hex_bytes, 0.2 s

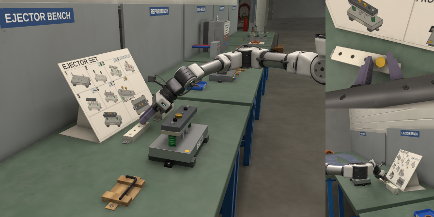R -82 397 1040, -71 70 -3, -5 0 100, 29. Base. Camera 435, -1 32 95, 100 2 0

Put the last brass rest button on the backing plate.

800800800800800800FFF800800800
